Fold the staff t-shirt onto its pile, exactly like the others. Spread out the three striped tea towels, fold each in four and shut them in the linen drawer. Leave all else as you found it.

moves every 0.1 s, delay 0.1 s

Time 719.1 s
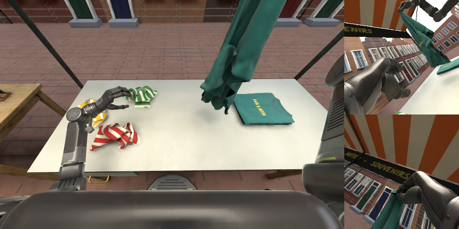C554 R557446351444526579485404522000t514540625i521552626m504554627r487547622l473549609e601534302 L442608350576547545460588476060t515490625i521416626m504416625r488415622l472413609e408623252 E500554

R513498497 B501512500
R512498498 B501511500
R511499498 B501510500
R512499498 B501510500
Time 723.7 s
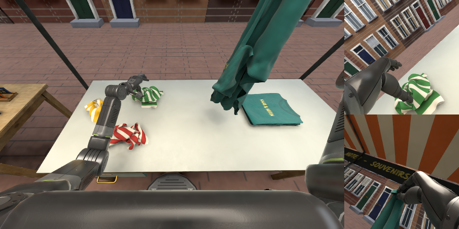C554 R569446350444526579485404522000t514540625i521552626m504554627r487547622l473549609e604534299 L454624393515589543475546415095t515508624i521398625m504398625r487398622l472400604e424618280 E500554

L506525518493488503500e512491517
L504533518494489502500e504490516
L504540517495489501500e503489515
L502549516495489501500e511491514
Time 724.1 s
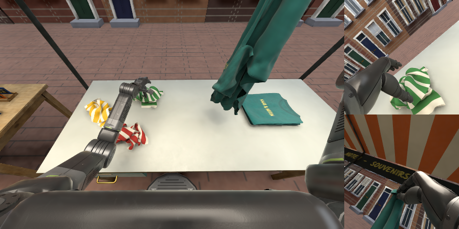C554 R569446350444526579485404522000t514540625i521552626m504554627r487547622l473549609e604534299 L456638400505593536488537408095t515508624i521398625m504398625r487398622l472400604e427613287 E500554

L502551515496489501500e523492514
L503544511496491501500
L502531506498494500500
L501517502499496500500
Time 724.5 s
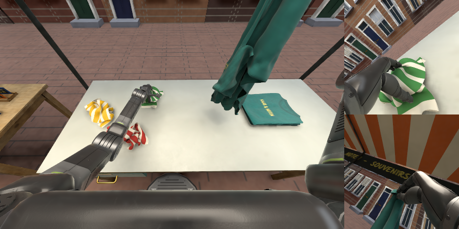C554 R569446350444526579485404522000t514540625i521552626m504554627r487547622l473549609e604534299 L457655405500595531499531405095t515508624i521398625m504398625r487398622l472400604e434611291 E500554

hold
L499499499
hold
hold
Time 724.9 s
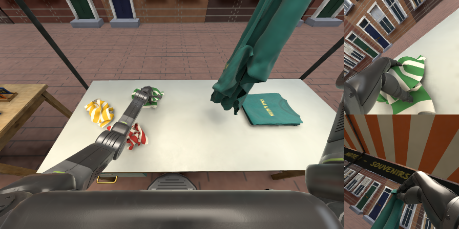C554 R569446350444526579485404522000t514540625i521552626m504554627r487547622l473549609e604534299 L457658406499595531501531405095t515508624i521398625m504398625r487398622l472400604e437610292 E500554

hold
hold
L498499499
hold
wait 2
